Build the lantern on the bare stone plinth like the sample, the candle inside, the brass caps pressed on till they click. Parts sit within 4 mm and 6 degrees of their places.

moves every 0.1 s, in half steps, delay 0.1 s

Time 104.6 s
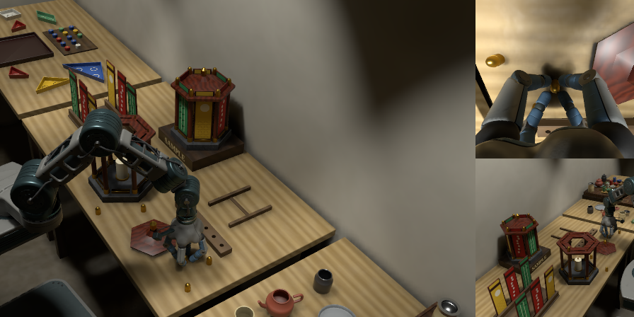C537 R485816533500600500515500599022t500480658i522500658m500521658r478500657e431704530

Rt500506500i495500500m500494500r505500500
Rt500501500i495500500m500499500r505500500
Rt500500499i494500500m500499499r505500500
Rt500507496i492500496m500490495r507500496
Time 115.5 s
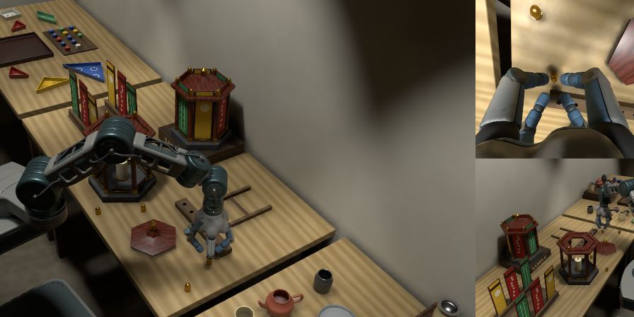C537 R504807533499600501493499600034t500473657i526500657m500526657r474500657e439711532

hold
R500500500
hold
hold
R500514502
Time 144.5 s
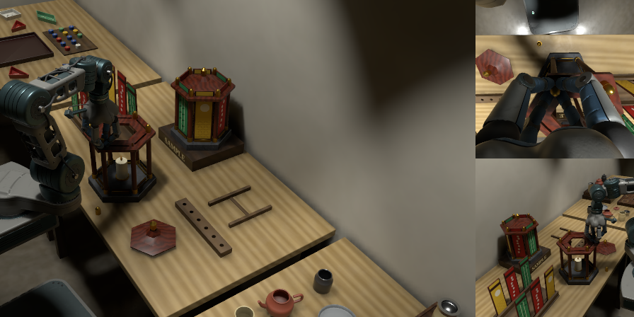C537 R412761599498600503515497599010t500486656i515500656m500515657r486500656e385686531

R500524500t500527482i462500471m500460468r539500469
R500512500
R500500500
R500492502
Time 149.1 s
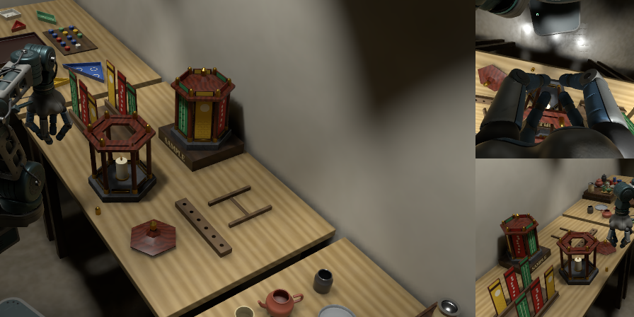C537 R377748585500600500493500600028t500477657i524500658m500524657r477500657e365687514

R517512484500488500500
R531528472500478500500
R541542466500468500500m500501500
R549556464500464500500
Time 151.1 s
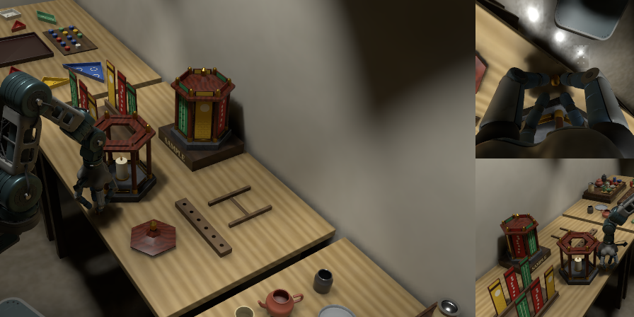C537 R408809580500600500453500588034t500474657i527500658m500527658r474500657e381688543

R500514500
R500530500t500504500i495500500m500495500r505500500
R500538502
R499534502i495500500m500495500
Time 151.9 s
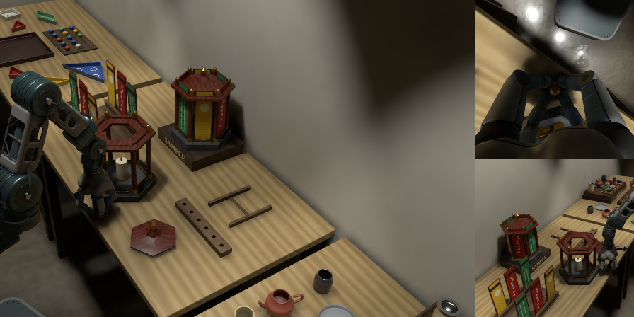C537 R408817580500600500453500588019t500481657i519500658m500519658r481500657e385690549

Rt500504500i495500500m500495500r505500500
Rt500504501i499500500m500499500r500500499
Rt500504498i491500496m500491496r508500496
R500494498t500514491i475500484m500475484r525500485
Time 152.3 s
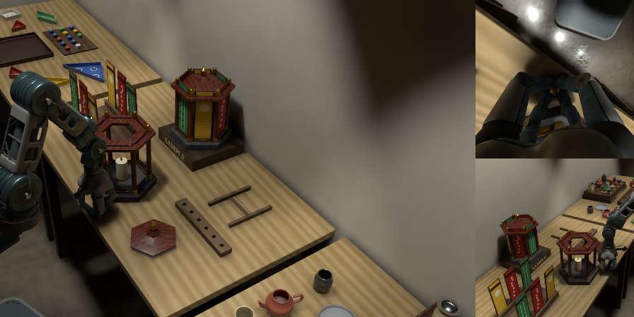C537 R408816580500600500453500588014t500484658i517500658m500517659r483500658e385690549

R499480496t500523483i462500471m500462471r538500473
R499454494t500526482i460500467m500459467r540500469
R498426492t500524483i460500468m500460468
R498406490t500524484i461500469
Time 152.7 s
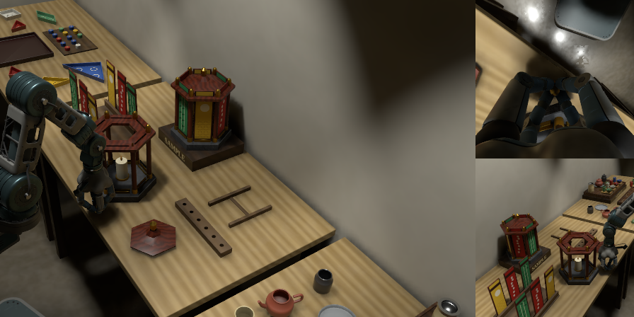C537 R408810579500600500453500588010t500486655i514500657m500514657r486500657e380687542

R502396491
R507392496
R510392500e471496447
R515394505
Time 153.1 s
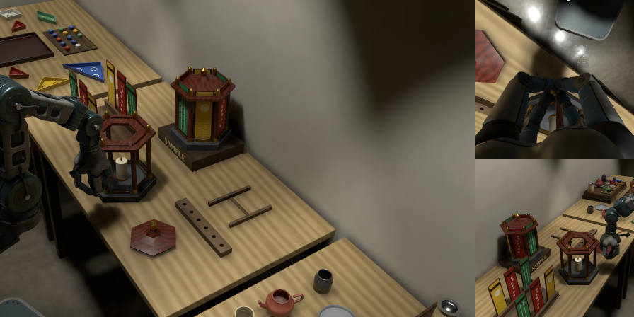C537 R409788578501600500453500588010t500486655i514500657m500514657r486500657e370684528

R521396511
R533400525
R544408537
R555422549
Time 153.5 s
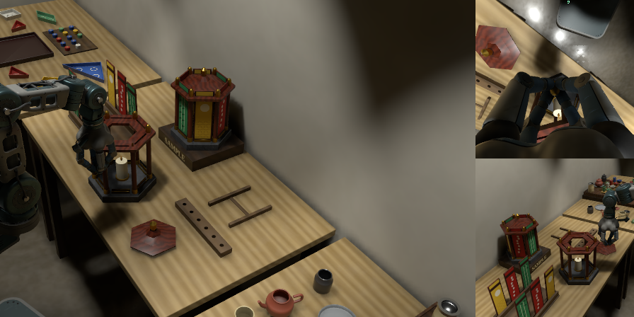C537 R414766581501600500453500588010t500486655i514500657m500514657r486500657e370684528

R564440561
R569462568
R570480572
R560494562
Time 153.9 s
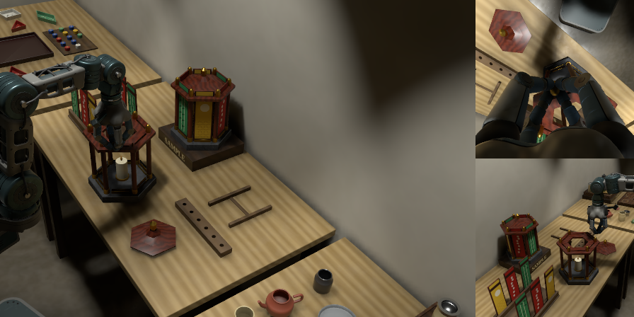C537 R427755593500600500453500588010t500486655i514500657m500514657r486500657e380686543

R541500544
R524502525
hold
hold
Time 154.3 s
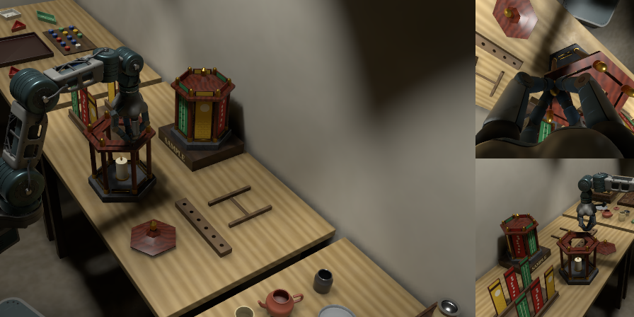C537 R435754601500600500453500588010t500486655i514500657m500514657r486500657e385689550

R500500500t500523485
hold
R500502500
R500508500
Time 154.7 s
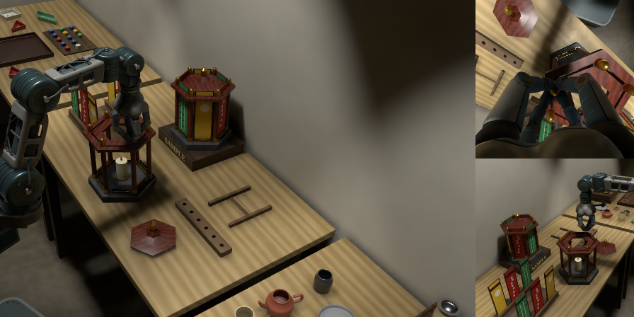C537 R435754601500600500453500588010t500486655i514500657m500514657r486500657e385689550

R500514500
R500516502
R500514502
R500508500
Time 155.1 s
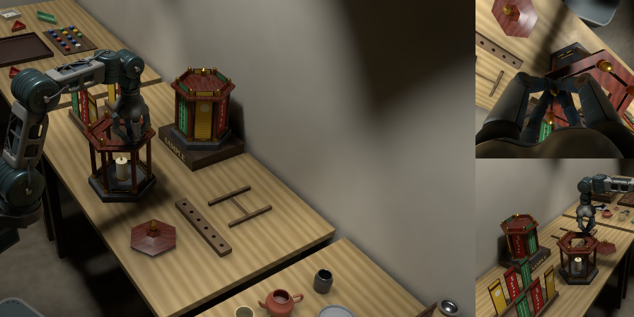C537 R435757602500600500453500588010t500486655i514500657m500514657r486500657e385689550

hold
hold
R500500500
hold
R500508500
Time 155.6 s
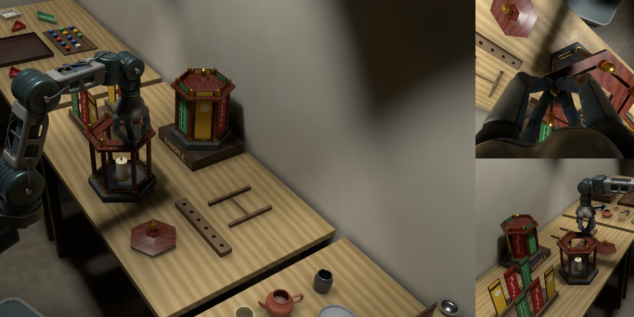C537 R435758602500600500453500588010t500486655i514500657m500514657r486500657e385689550

R500518500
R500528500
R500532498
R500536500t500524484
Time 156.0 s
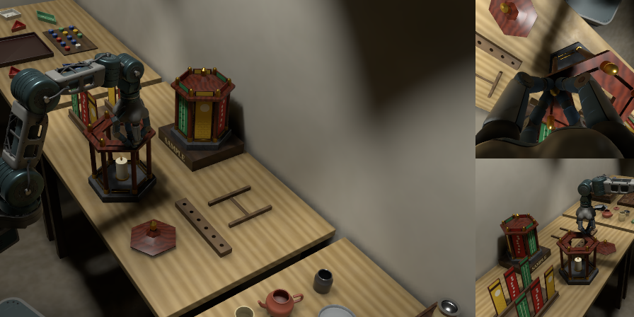C537 R435760602501600501453500588010t500485655i514500657m500514657r486500657e385689550

R502536500
R502528500
R502514500
R500504502
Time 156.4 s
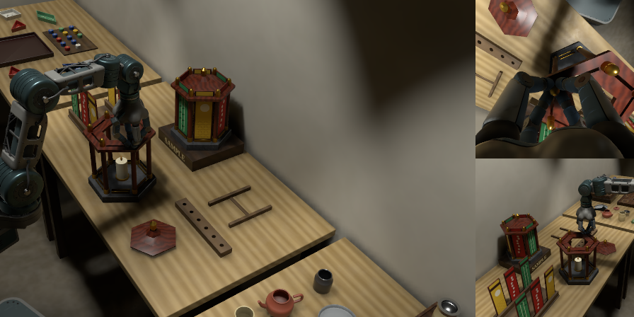C537 R435760602501600501453500588010t500485655i514500657m500514657r486500656e385689550

R499496502
R497492503
hold
hold
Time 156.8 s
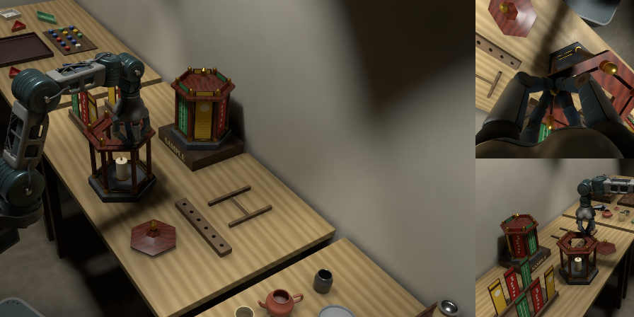C537 R435759602500600500453500588010t500485655i514500657m500514657r486500656e385689550

R500496500
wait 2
R501500498
R503504495t500519489i469500479m500469479r531500479
Rt500507497i488500494m500489494r511500494
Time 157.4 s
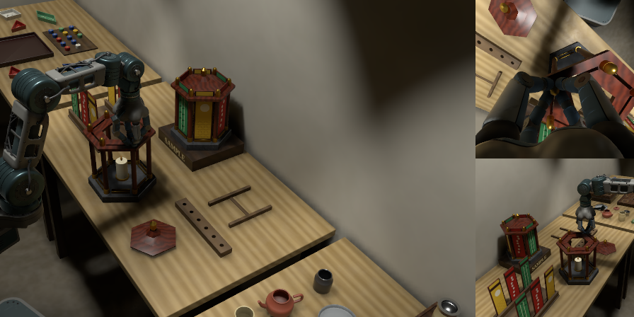C537 R435760602500600500453500588010t500485655i515500657m500514657r486500657e385689550

Rt500499500i501500500m500501500r499500500
Rt500497500i503500500m500503500r497500500
Rt500495499i505500499m500504499r496500499
Rm500503499
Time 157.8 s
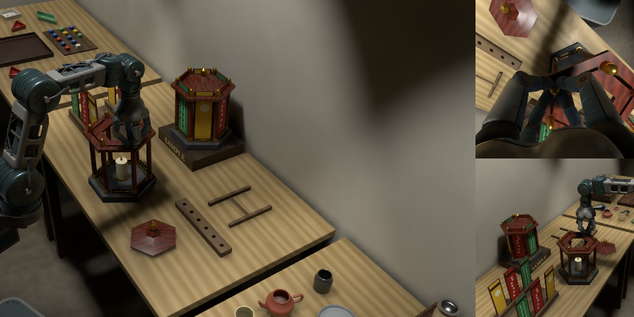C537 R436760601500600500453500588017t500482656i518500657m500518657r482500657e385689550

Rt500499500
Rt500499501i503500501m500504501r496500501
Rt500498502i503500501
Rm500503501r497500501
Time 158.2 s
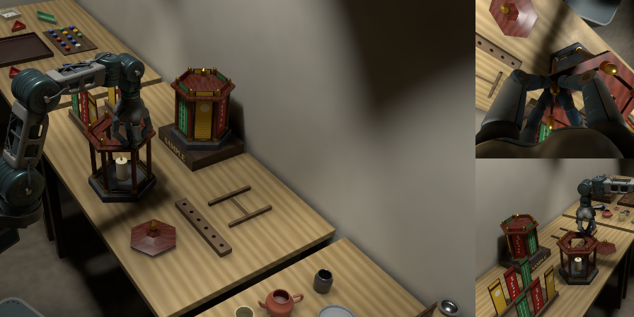C537 R436760602500600500453500588023t500479656i522500657m500521657r479500657e385689550

Rt500498501m500502500
hold
Rt500499500r499500500
hold
R500494500
R500484500
R500470500
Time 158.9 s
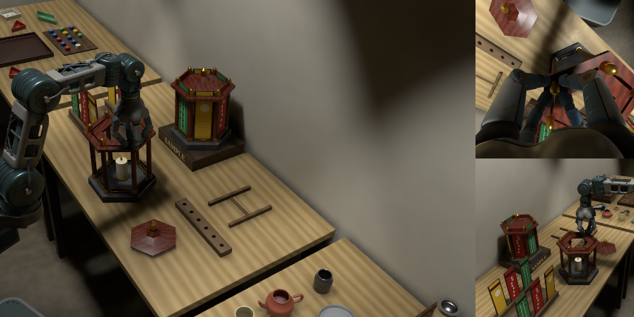C537 R436759602500600500453500588027t500477657i523500657m500523657r477500657e385689550

R500454500
R500450500
R498460500
R500478500e506502499
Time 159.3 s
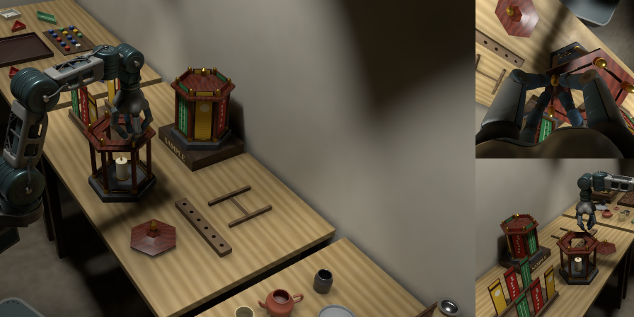C537 R435750602500600500453500588027t500477657i523500657m500523657r477500657e384688551

R500492500
hold
hold
hold
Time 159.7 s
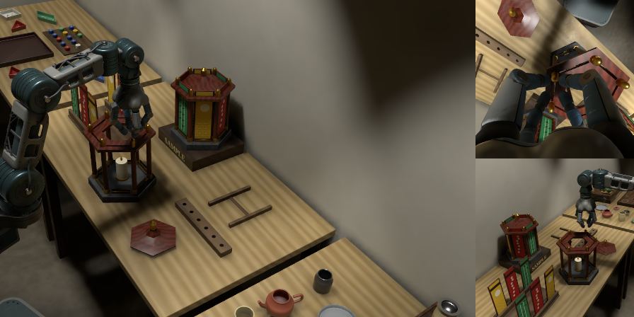C537 R435748602500600500453500588027t500477657i523500657m500523657r477500657e385689550

hold
B500500502
B500500510
B501500521
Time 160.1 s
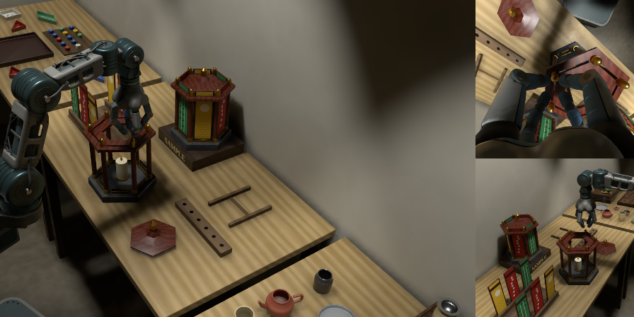C537 R435748602500600500453500588027t500477657i523500657m500523657r477500657e385689551

B501500533
R499500502 B501500543
B501500551
B501500558
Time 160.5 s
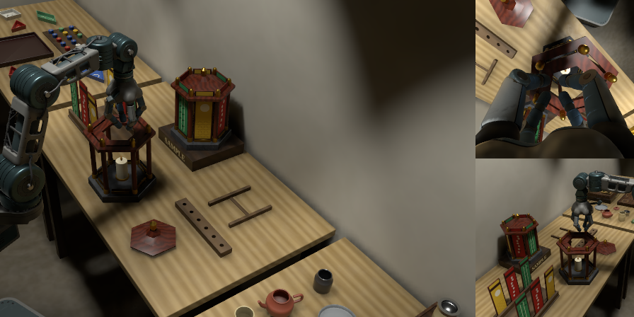C537 R425748615500600500444500583027t500477657i523500657m500523657r477500657e380689559

R499500502 B501500565
B502500571
R498500500 B502500574
B502500577
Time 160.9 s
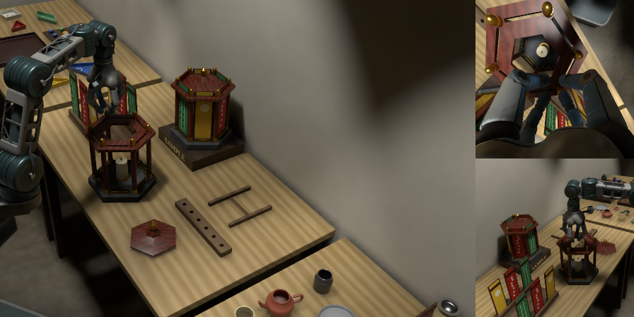C537 R404748635500600500428500569027t500477657i523500657m500523657r477500657e370689572

B502500578
B502500578
B502500575
B502500572
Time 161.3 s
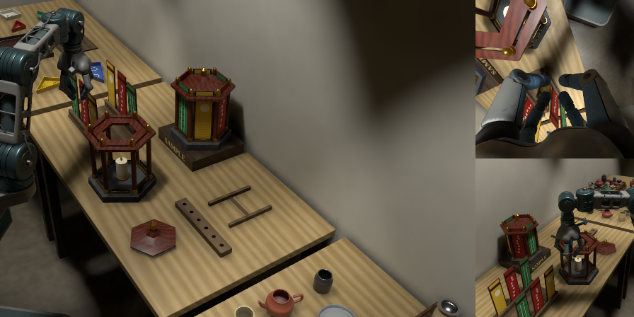C537 R374748653500600500413500550027t500477657i523500657m500523657r477500657e356689584

B502500567
B501500560
B501500552
B501500543
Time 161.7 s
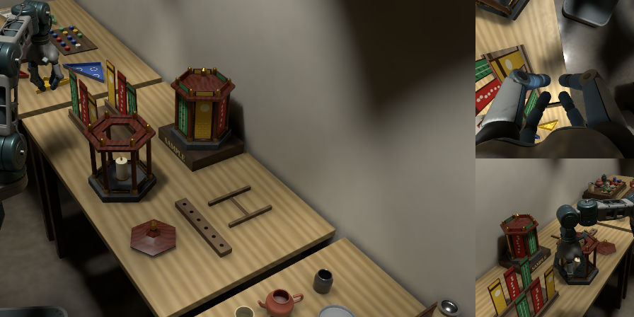C537 R346748661500600500405500532027t500477657i523500657m500523657r477500657e344689590

R502500500 B501500533
B501500523
B501500513
R502500501 B501500501
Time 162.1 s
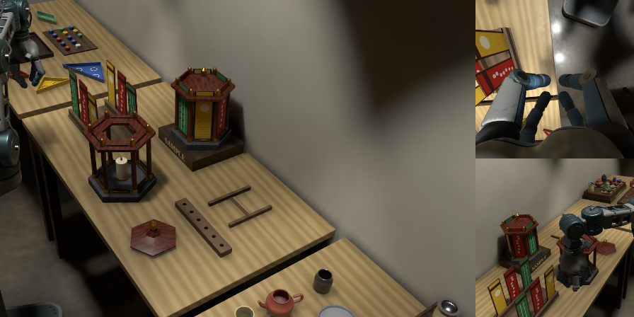C537 R333748664500600500403500523027t500477657i523500657m500523657r477500657e338688592

B505500489
B512500476
R502500501 B520499464
B526499453
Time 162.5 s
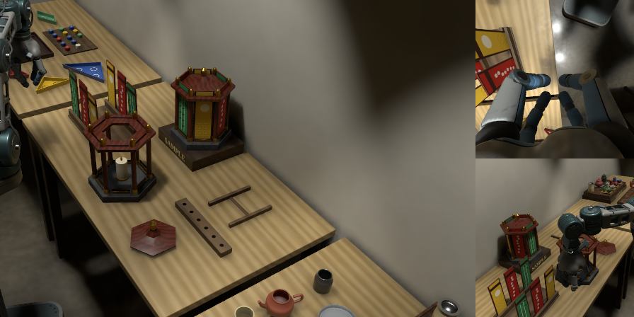C537 R338748666500600500404500527027t500477657i523500657m500523657r477500657e342688595

R504500501 B530498445
B534498438
B538498432
B540497429
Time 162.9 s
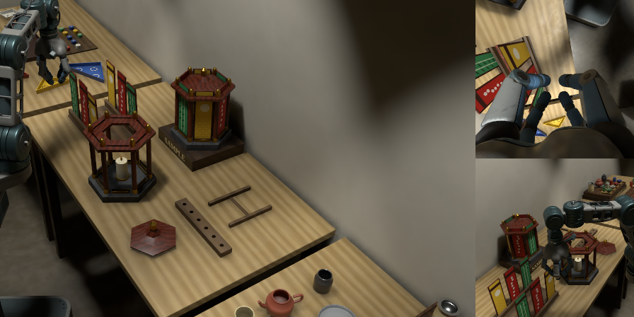C537 R362748674500600500410500544027t500477657i523500657m500523657r477500657e353689605

B541497425
B541497427
B540497430
B537498434
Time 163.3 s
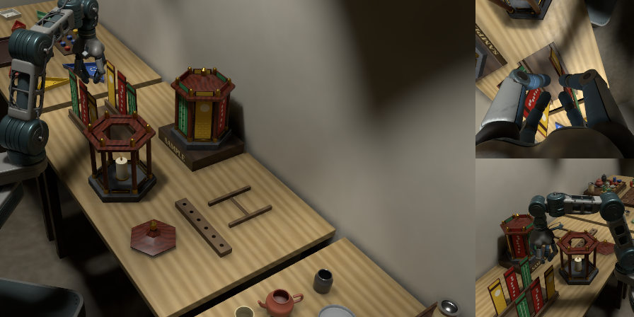C537 R394748679500600500423500564027t500477657i523500657m500523657r477500657e368689613

B534498440
B529498448
B524499457
B517499470
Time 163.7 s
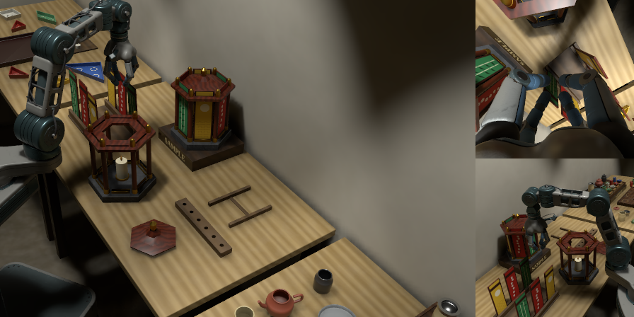C537 R418748677500600500436500576027t500477657i523500657m500523657r477500657e381689616

B511499481
R496498501 B504499491
R496500501
hold
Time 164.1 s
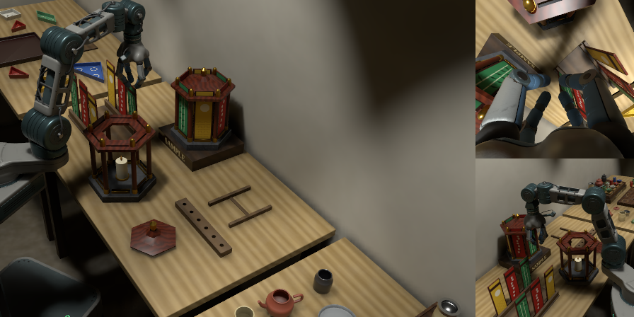C537 R425748676500600500439500579027t500477657i523500657m500523657r477500657e383689617

hold
hold
R492500500500504500500t500498500i503500500m500502500r498500500 B500500500
R481500498500512500500
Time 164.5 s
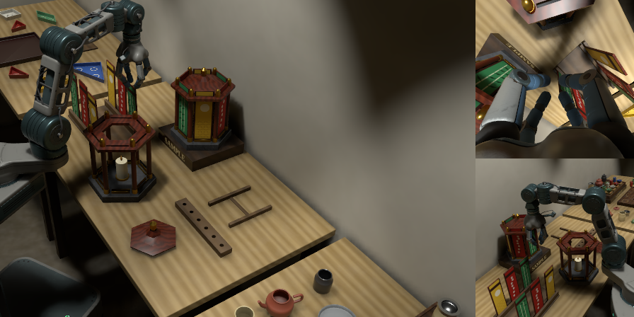C537 R424748676500600500439500580027t500477657i523500658m500523657r477500657e383688617

R465502498500520500500i502500500
R452502499500528500500
R442502499500534500500
R440502498500536500500
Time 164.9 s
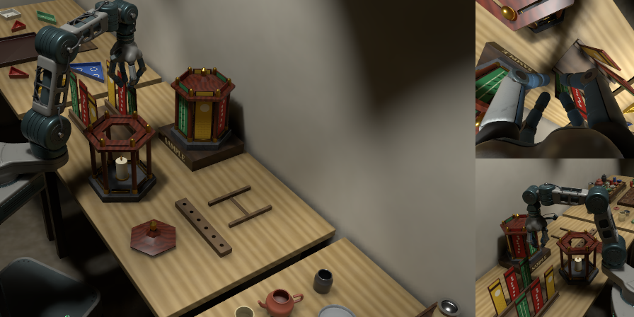C537 R416748676501600500454500589031t500475657i525500658m500525657r475500657e378686613

R444502499500538500500
R448504498500538502500
R452506499500536502500
R454506498500536502500
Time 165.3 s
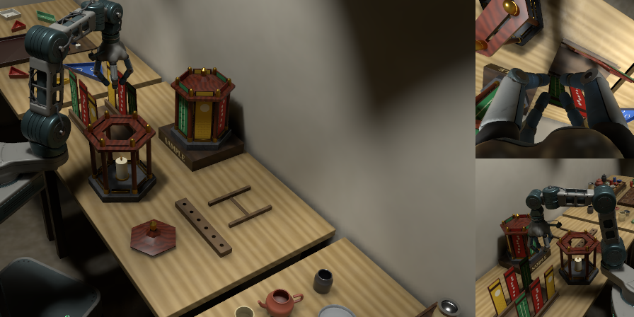C537 R404749675501600500480500598031t500475657i525500658m500525657r475500657e373685609

R459506499500538500500
R465508498498536500500
R469508499499530502500
R471510499500524502500
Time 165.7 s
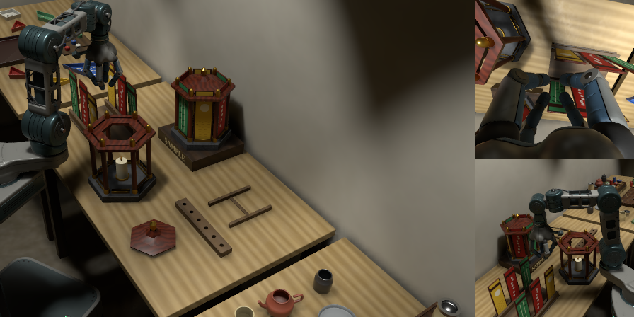C537 R396751675501600500506500600031t500475657i525500658m500525657r475500657e371684607

R460522497500514500500
R452534497
R463536498500500500500
R482532500
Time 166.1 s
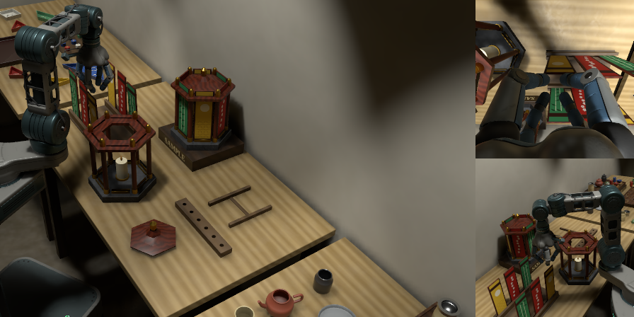C537 R387756675501600500514500599031t500475657i525500658m500525657r475500657e369684606

R494520499
hold
hold
hold
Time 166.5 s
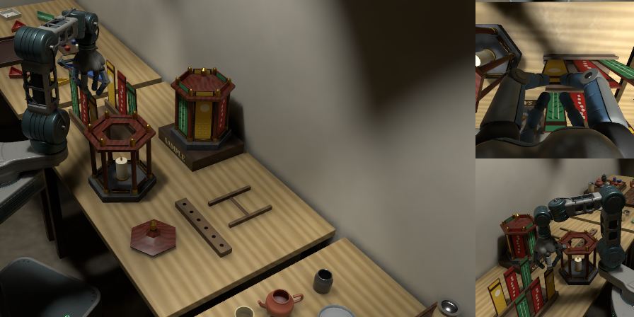C537 R386760675500600500514500599031t500475657i525500658m500525657r475500657e369684606

R500512500
R498524500t500504500i495500500m500496500r504500500
R499530502
R499528502t500504500i495500500m500496500r504500500
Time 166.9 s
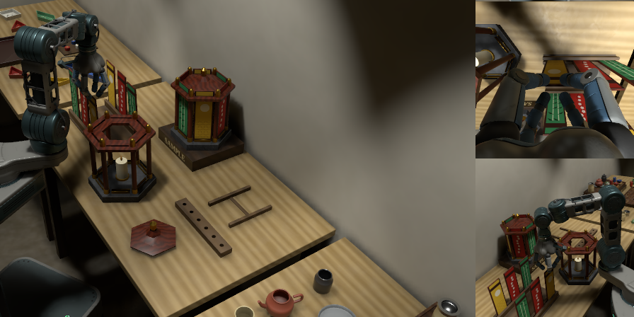C537 R386763675500600500514500599028t500477657i523500658m500523657r476500657e369684607

R500516500t500505500i495500500m500495500r504500500
Ri495500500r504500500
R500500500t500505500i495500500m500495500r504500500
Rt500505500i495500500m500495500r505500500
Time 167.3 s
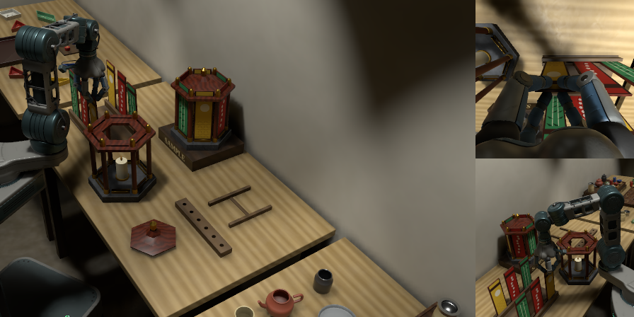C537 R386766675500600500514500599017t500482657i518500658m500518657r481500657e369684607

Rt500505500i495500500m500495500r505500500
Rt500505500i494500500m500500501r505500500
Rt500504497i492500496m500493496r507500496
R500492500t500513492i479500487m500478487r520500488
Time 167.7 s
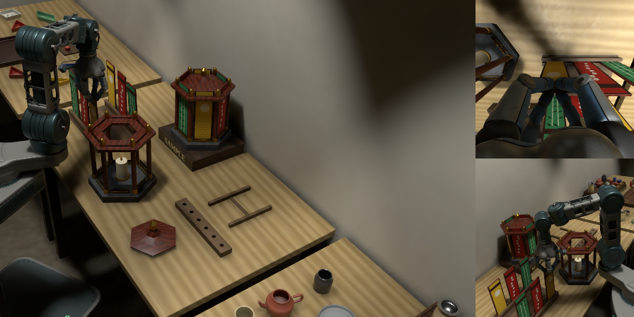C537 R386766675500600500514500599011t500486658i514500659m500516658r484500658e369684607

R500478500t500520486i469500476m500467476r531500477
R500454498t500521486i467500475m500466475r533500476
R500424498
R503404497r531500477
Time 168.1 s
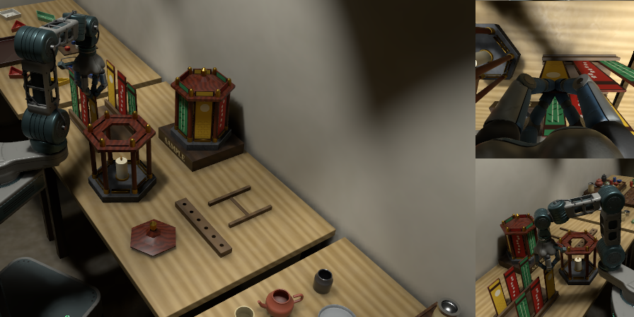C537 R386759675500600500514500599006t500488656i511500657m500513656r487500656e368684605

R507394494e503500495
R511394487
R518394481
R525396476500494500500
